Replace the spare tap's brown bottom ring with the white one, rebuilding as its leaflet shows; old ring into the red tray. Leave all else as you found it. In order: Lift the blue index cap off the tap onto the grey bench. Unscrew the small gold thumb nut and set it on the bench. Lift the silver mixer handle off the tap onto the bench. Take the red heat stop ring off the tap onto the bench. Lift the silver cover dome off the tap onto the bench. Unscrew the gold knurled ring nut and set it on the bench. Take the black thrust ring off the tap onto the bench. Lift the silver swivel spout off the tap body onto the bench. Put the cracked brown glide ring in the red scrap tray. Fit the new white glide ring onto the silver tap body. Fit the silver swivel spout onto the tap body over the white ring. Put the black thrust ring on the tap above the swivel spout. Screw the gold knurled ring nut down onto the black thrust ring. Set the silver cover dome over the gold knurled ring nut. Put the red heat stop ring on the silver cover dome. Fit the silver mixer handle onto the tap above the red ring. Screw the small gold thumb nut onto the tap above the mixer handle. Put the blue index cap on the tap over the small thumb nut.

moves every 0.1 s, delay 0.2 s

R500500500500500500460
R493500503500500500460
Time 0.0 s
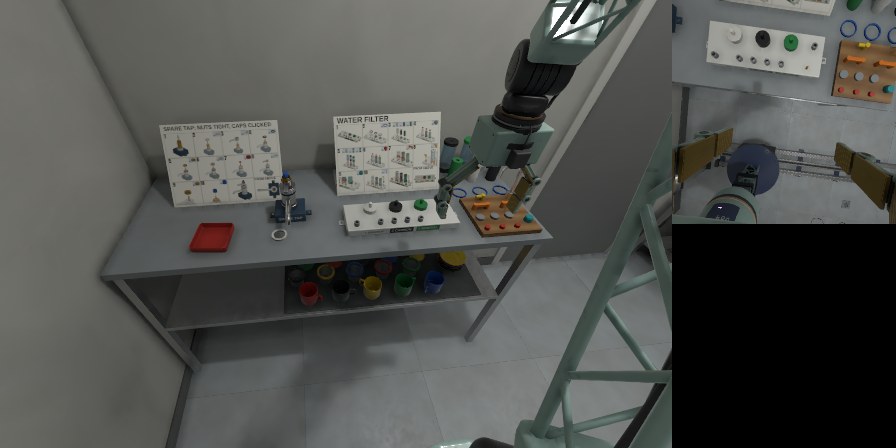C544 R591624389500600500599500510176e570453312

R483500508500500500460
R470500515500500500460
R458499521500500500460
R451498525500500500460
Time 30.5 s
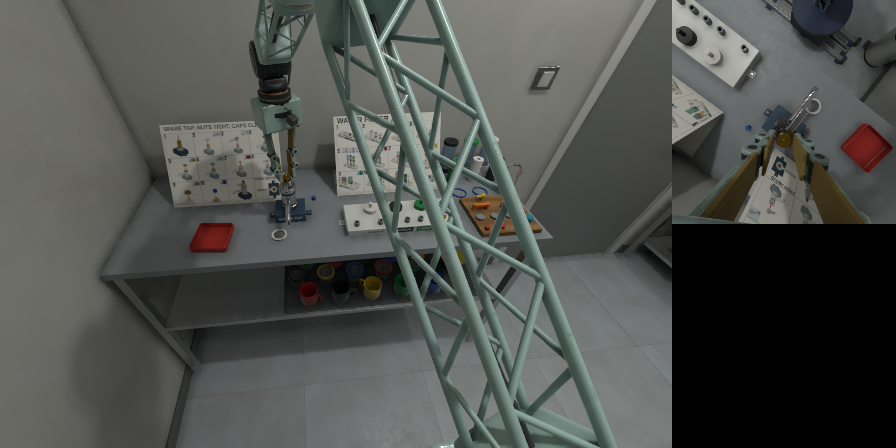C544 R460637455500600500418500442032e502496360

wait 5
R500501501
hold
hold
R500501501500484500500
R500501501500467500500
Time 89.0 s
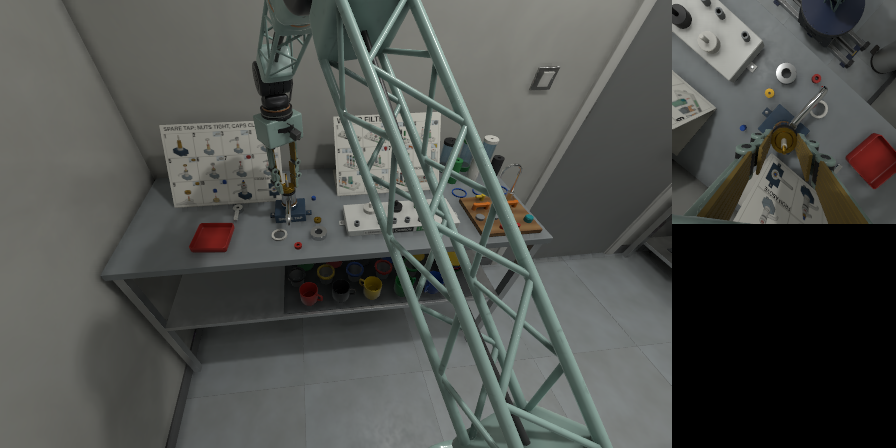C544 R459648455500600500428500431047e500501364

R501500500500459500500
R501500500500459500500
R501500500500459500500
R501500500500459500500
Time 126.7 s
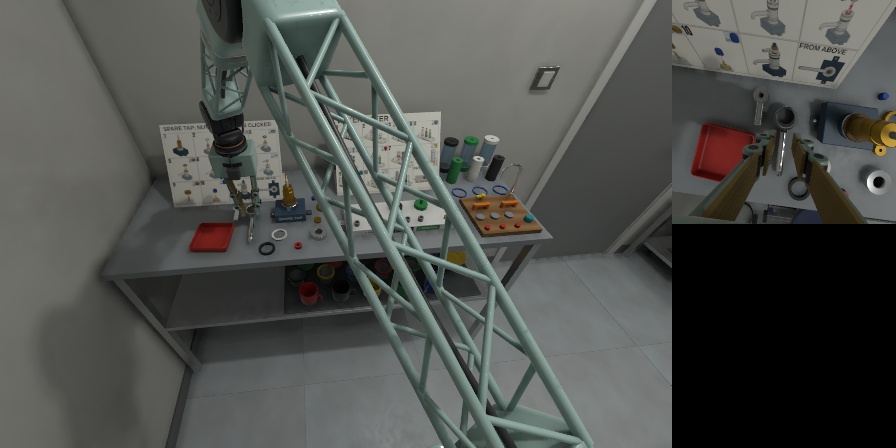C544 R427661440499600506599500511038e479507357

R519450510
R526455512497500499500
R534461516
R540471519498500500500
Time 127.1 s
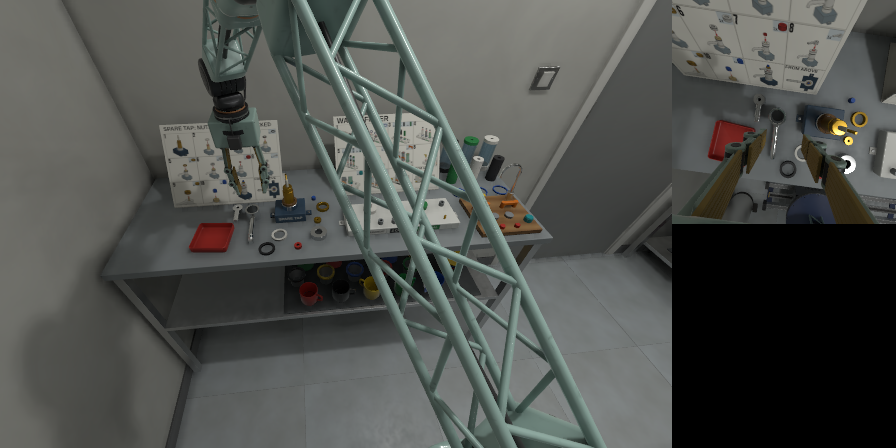C544 R434639443499600504599500511069e487497353

R545480521498500500500
R543492520498500499500
R537504517498501499500
R524516511
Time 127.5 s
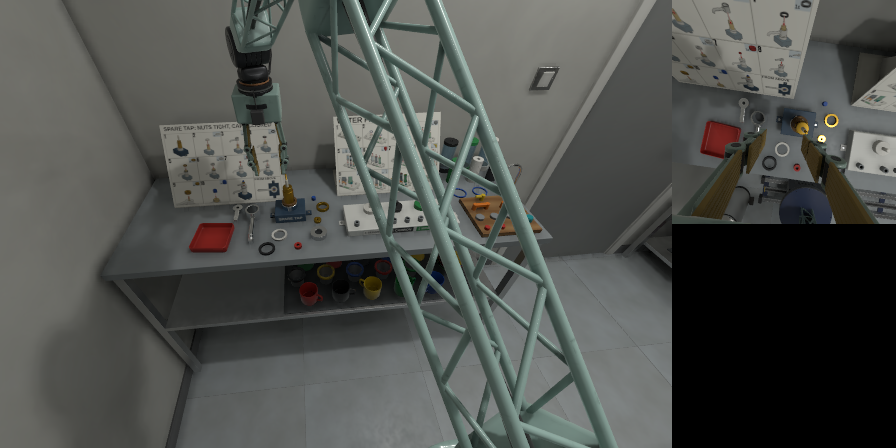C544 R451628451499600502599501511069e497492354

R512528506
R502540501
R499549499
R499552500
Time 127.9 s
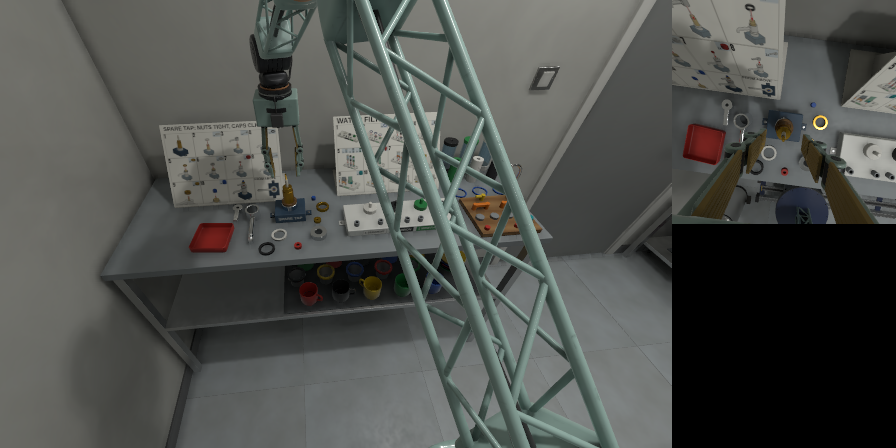C544 R460636455499600500599501510069e503495359

R500550500
R500540499
R500527500
R500515500
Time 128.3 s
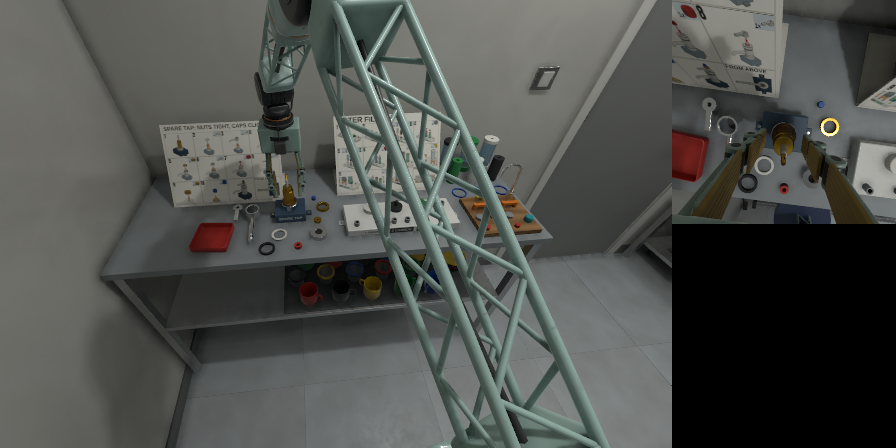C544 R460657455500600500599500510069e499504366

R500506500500500500500
hold
hold
R500500500500500500460
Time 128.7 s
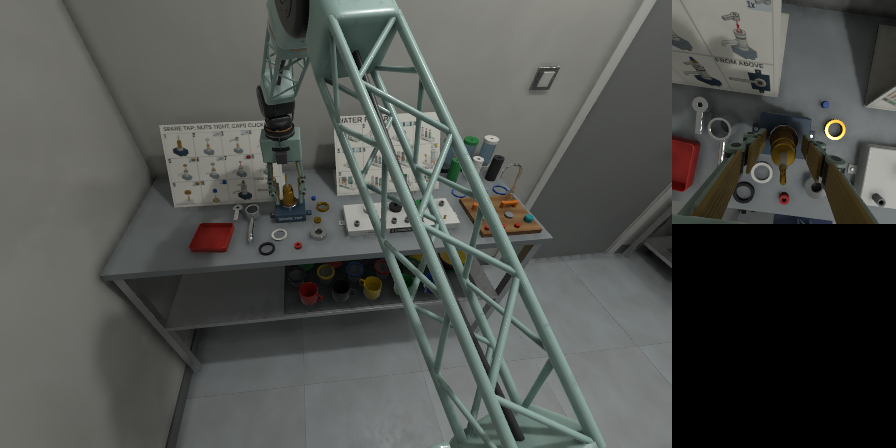C544 R460663455500600500599500510069e498508368

R500500500500500500460
R500500500500500500460
R500500500500500500460
R500500500500500500460
R500500500500500500490
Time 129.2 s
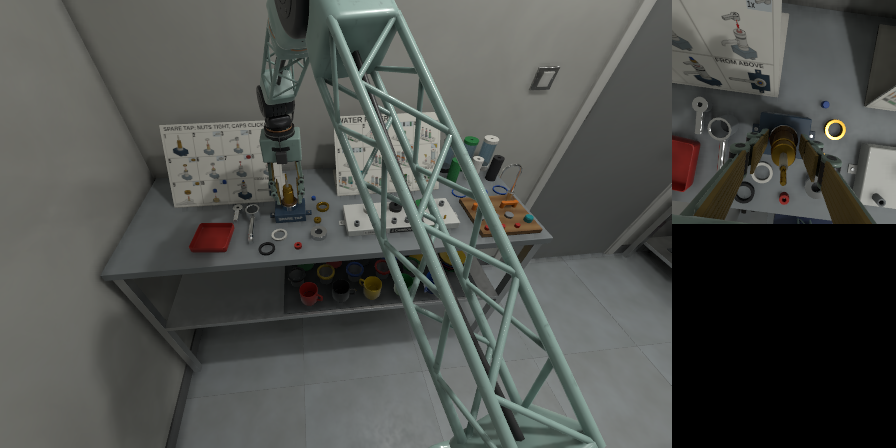C544 R460663455500600500599500510054e498508368

R500500500500500500490
R500500500500500500490
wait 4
R500489500
R500476500
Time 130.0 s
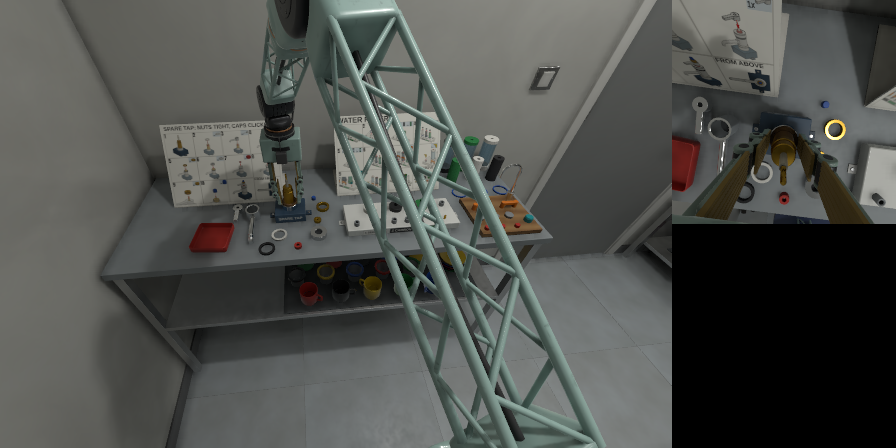C544 R460662455500600500599500510052e498508368

R500459500
R500451500
R500446500
R500446500
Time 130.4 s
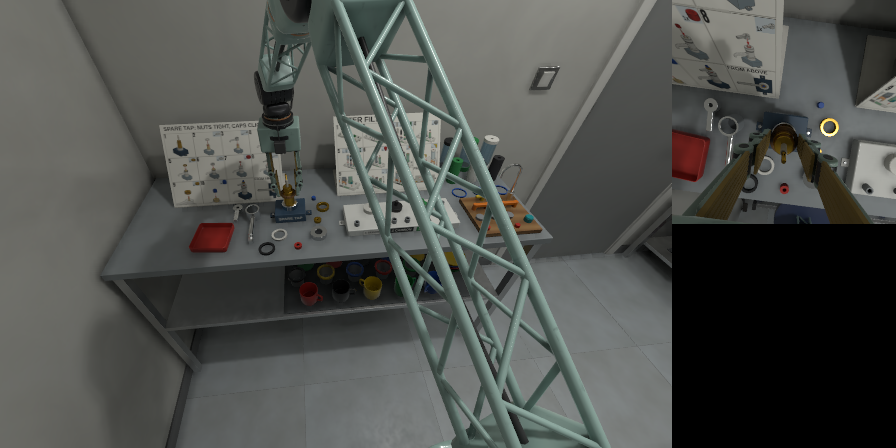C544 R460651455500600500599500510052e500503365

R500453500
R499462499
R495477498
R488490494
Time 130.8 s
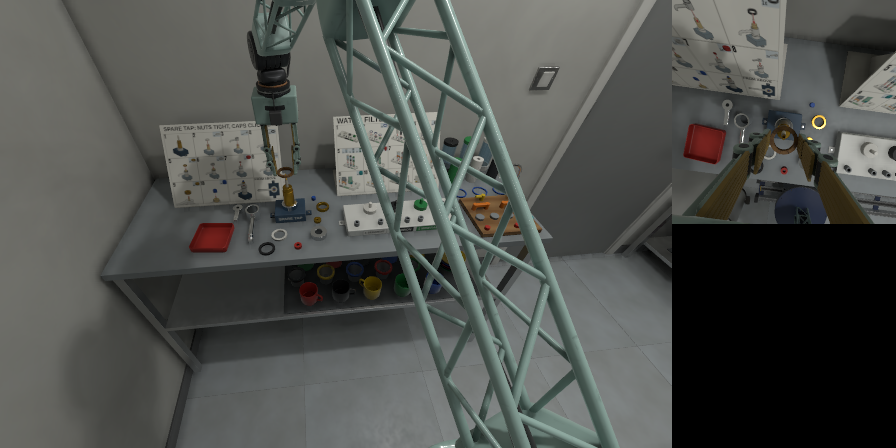C544 R460630455500600501599500510052e502494358

R476506488
R465516482
R458523479
R457525477
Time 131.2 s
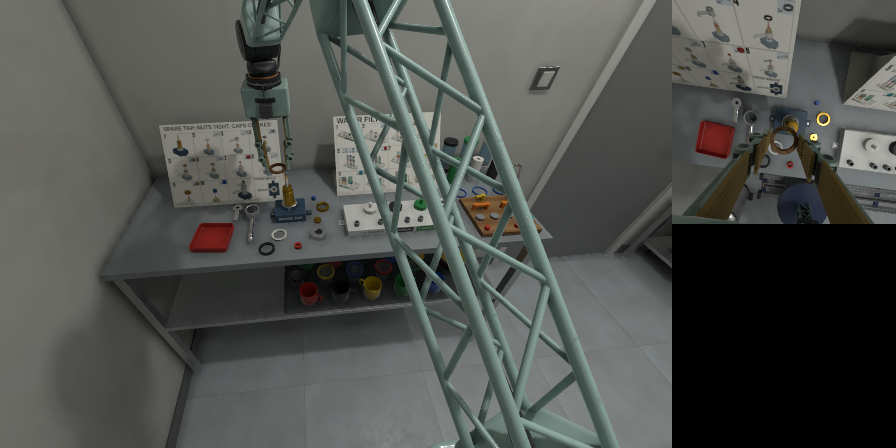C544 R453627451500600500599500510052e500492356

R458526477
R458526478
R459528478
R459529478
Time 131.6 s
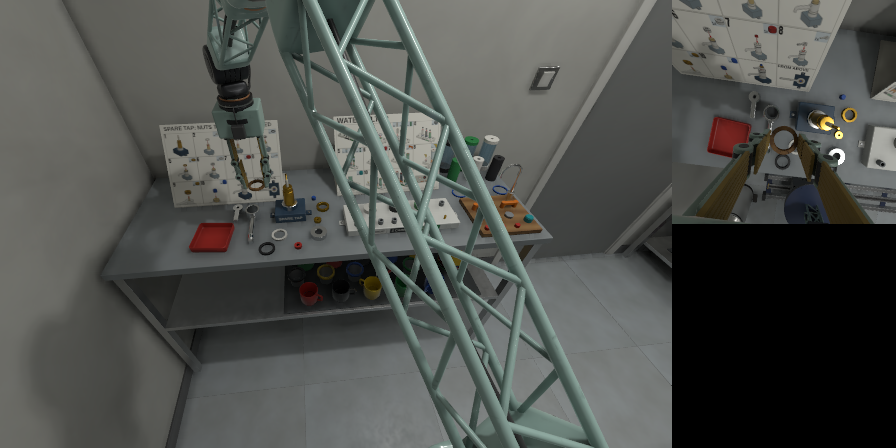C544 R435637442501600500599499510052e489496354

R459528478
R459529479
R460531479
R461531479
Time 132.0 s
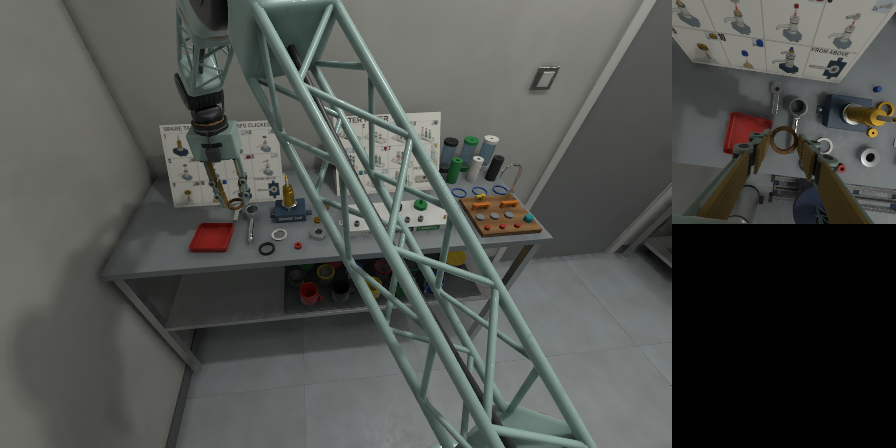C544 R417650433501600500599499510052e477503352

R464530481
R469528484
R478522489
R487516493
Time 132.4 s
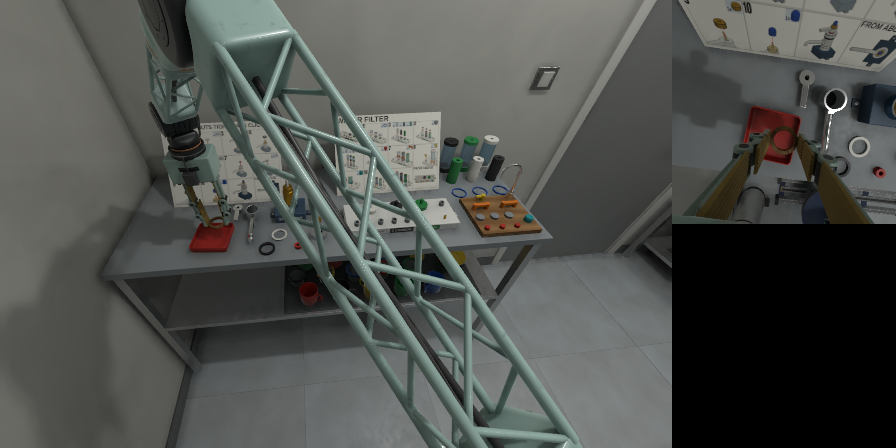C544 R402662424502600500599499510052e465511350

R495508497
hold
hold
hold
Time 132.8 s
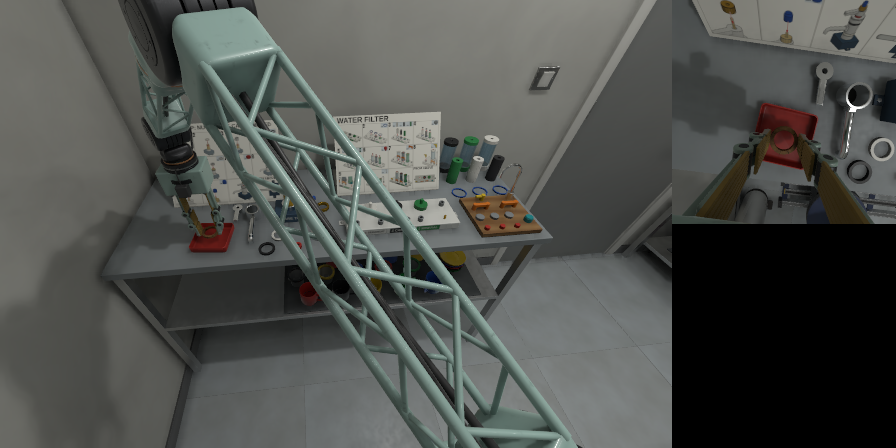C544 R397668422501600500599499510052e460516350

R500509500
R500518500
R500522501
R500517500
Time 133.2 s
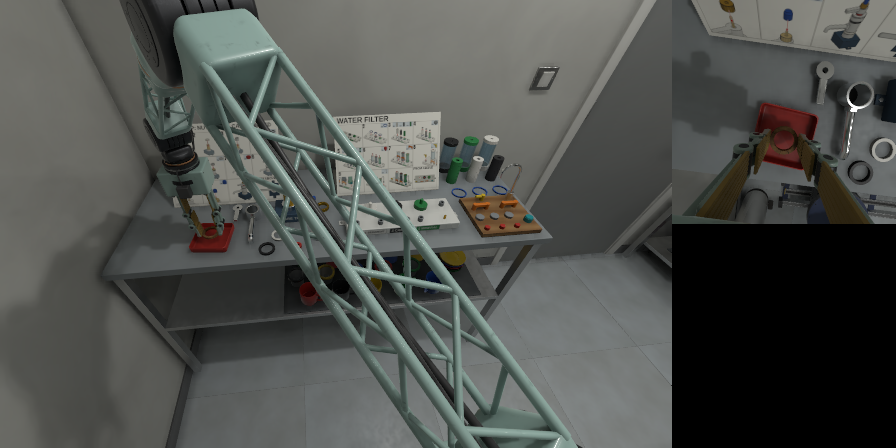C544 R397670422500600500599500510052e460516351

R500509500
R500504500
R500501500
hold
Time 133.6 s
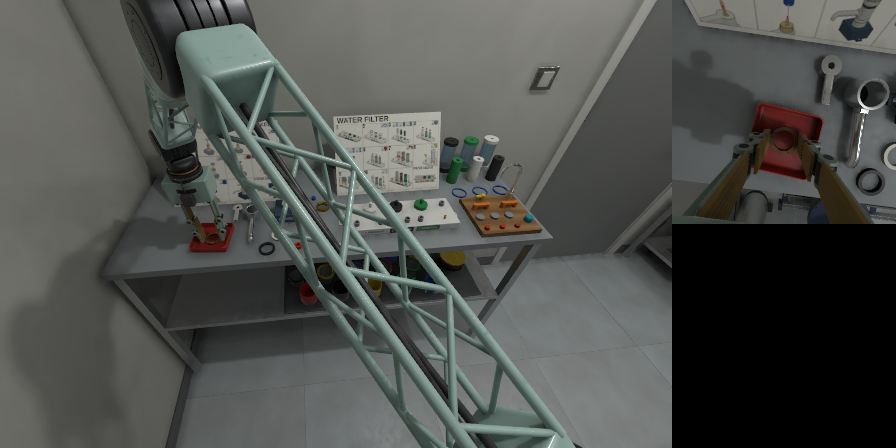C544 R397676422500600500599500510052e459520352

hold
R500501500500500500512
hold
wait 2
R500494500
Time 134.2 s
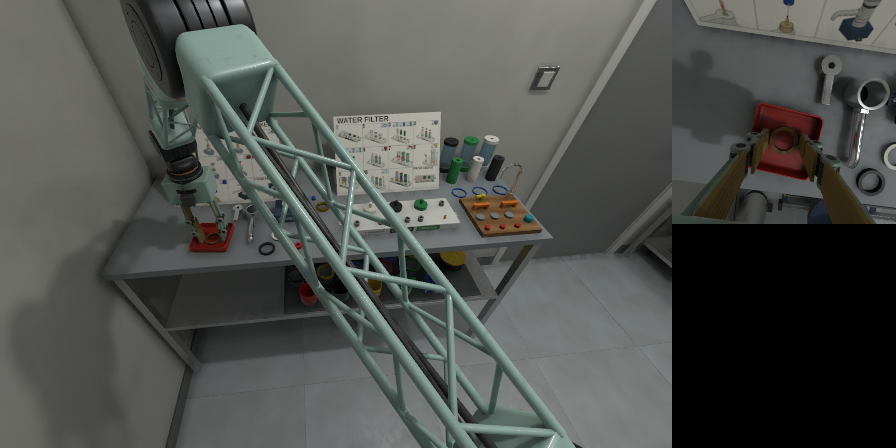C544 R397677422500600500599500510065e459520352

R500485500
R503478500501500500507
R508478501
R520481501
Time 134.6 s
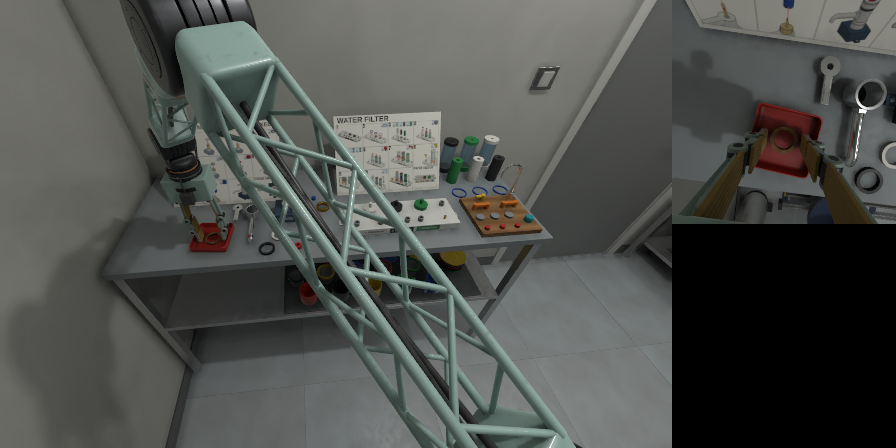C544 R397674422500600500599500510065e459519352

R536483503499500500500
R549485505
R554488506
R555493505
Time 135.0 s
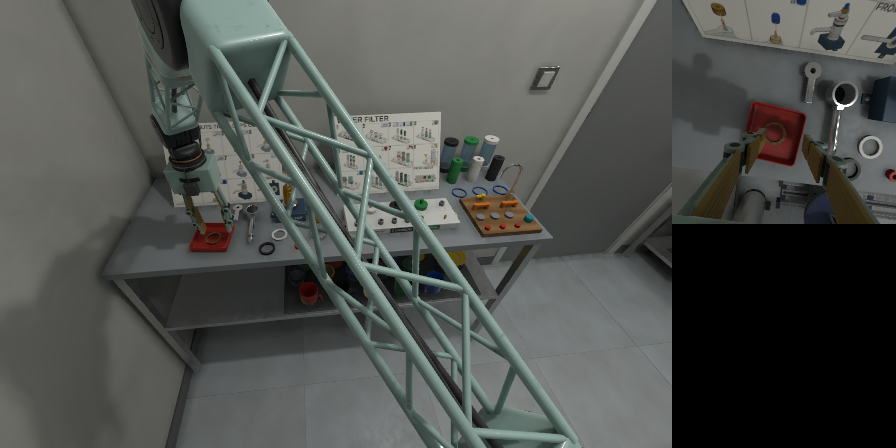C544 R405666423500600501599500510072e466510350

R555496504
R555501505
R555505505
R550513505
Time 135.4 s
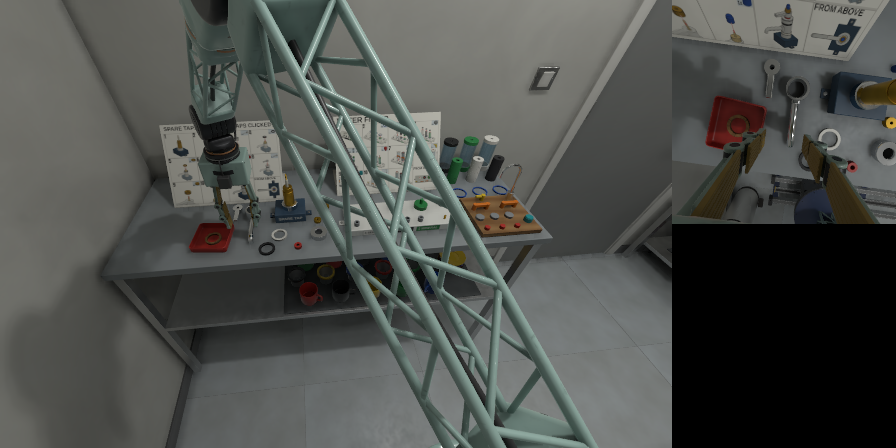C544 R428662425499600501599501510072e479500351

R543521503
R530525502
R515522502
R505515500
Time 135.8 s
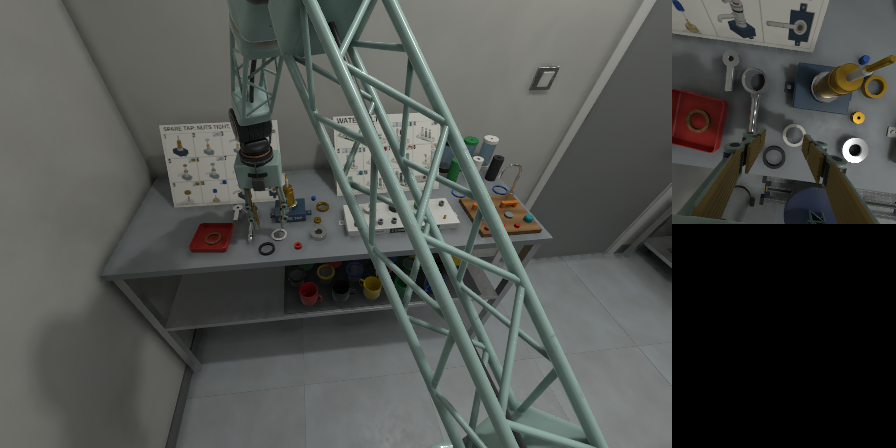C544 R448667426499600500599501510072e490498356

hold
hold
hold
hold
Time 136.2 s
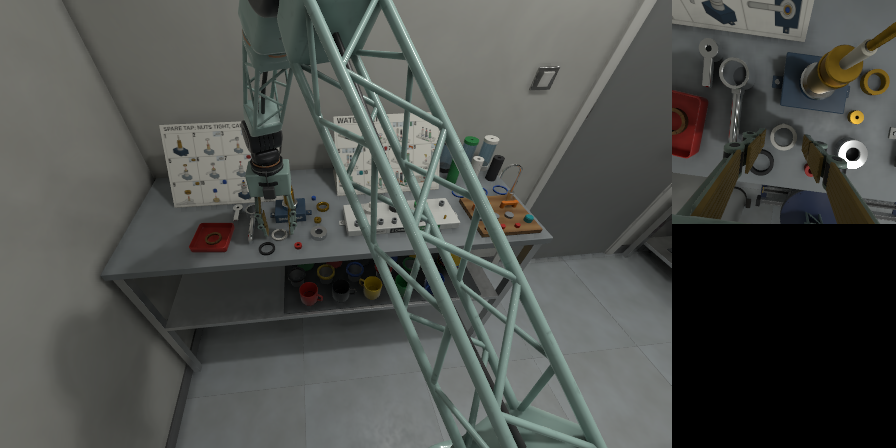C544 R453674427500600500599500510072e491501359

R499505501
R499509501
R500510501
R500506500
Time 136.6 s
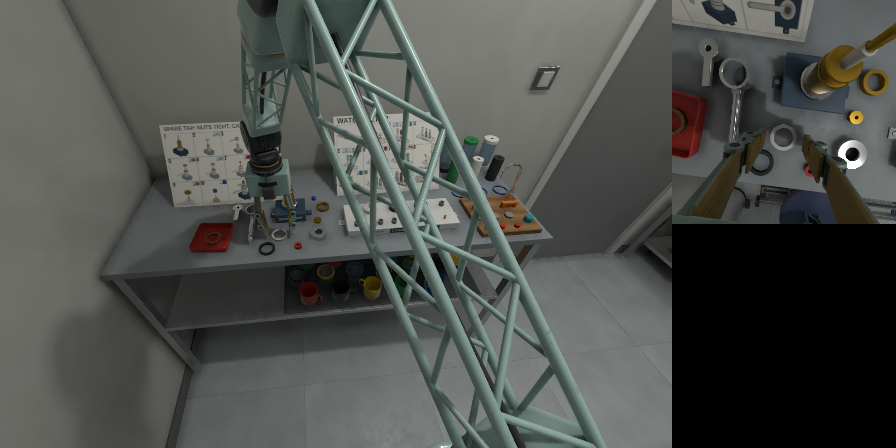C544 R453674427500600500599500510072e490501359

R500503500
hold
hold
R500500500500500500460
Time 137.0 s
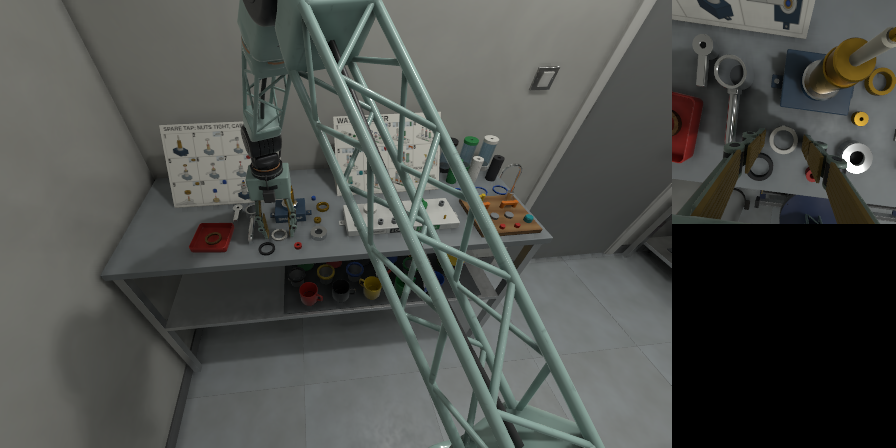C544 R453677427500600500599500510072e490503360

R500500500500500500460
R500500500500500500460
hold
R500500501500500500460
R500500500500500500490
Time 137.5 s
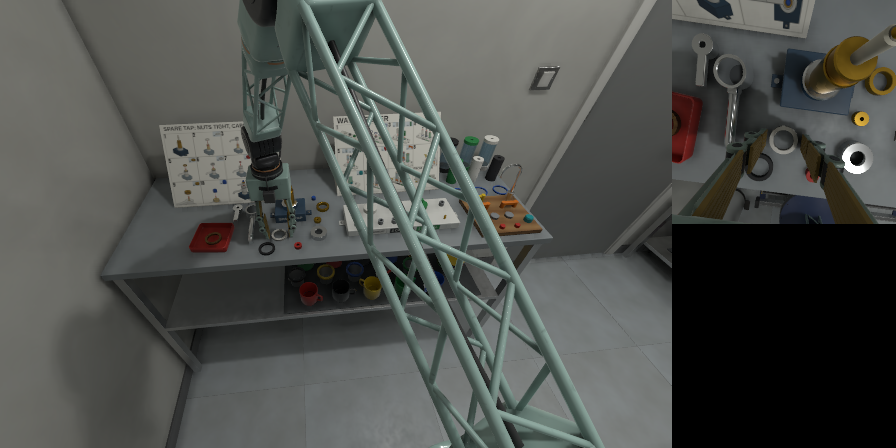C544 R453677427500600500599500510060e489503360

R500500500500500500490
R500500500500500500490
hold
hold
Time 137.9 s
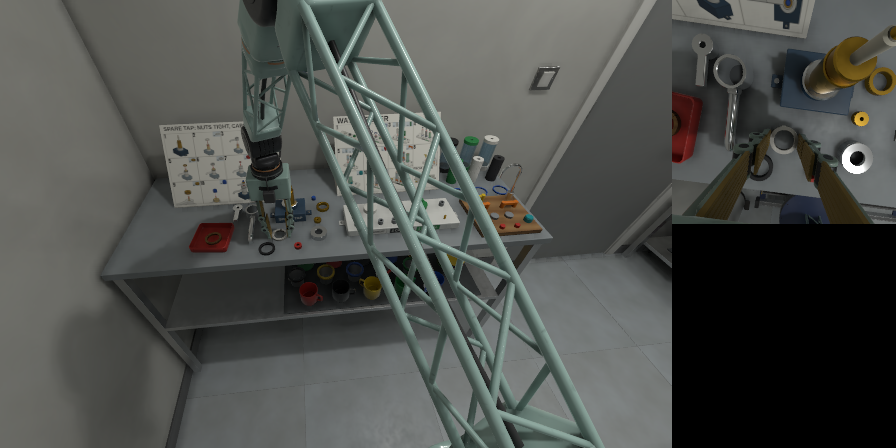C544 R453677427500600500599500510052e490503360

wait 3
R500489500
R500476500
R500460500
R500452502
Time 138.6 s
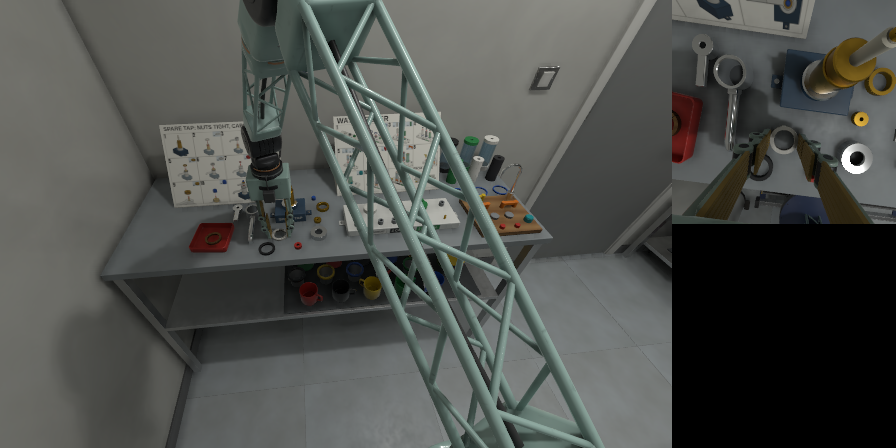C544 R453676427500600500599500510052e490502359

R502448507
R503448513
R505451519
R506452524
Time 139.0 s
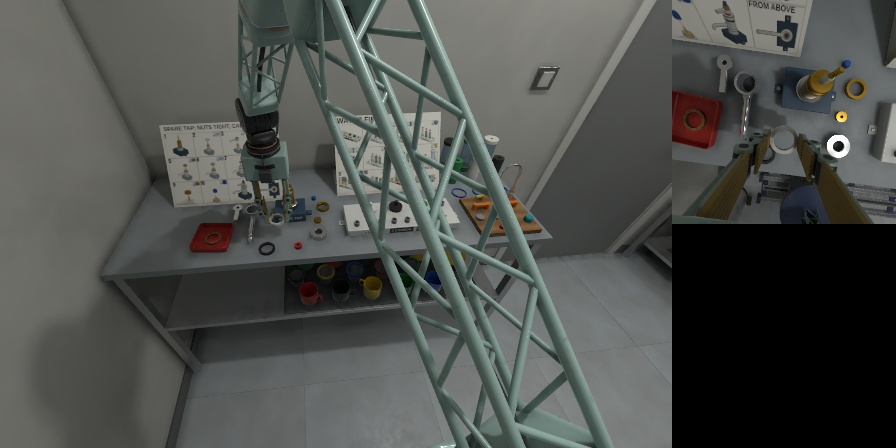C544 R453657429500600501599500510052e494492352

R508455529
R508460533
R509467536
R509478538
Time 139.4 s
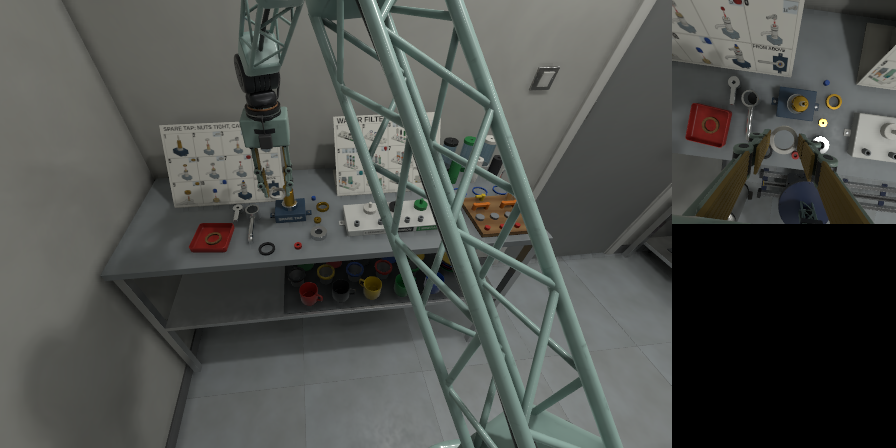C544 R455637438500600500599500510052e500487350

R508499532
R506518523
R504532513
R502535505
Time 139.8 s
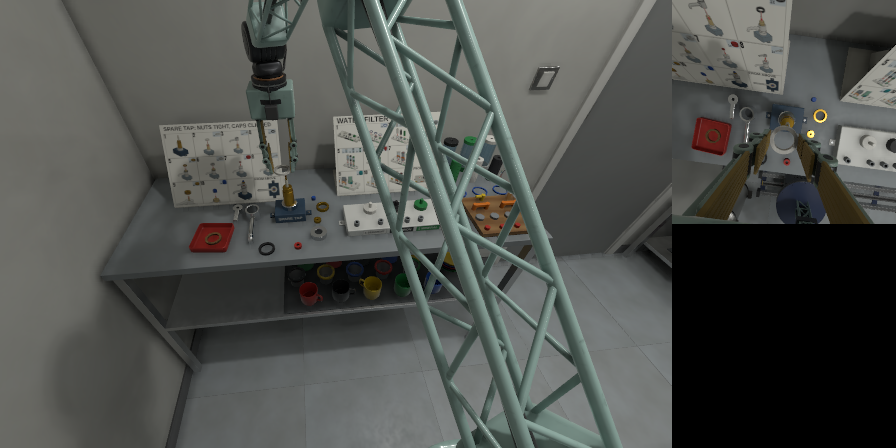C544 R458627452500600498599500510052e502492356

R500531501
R500522500
R500511500
hold
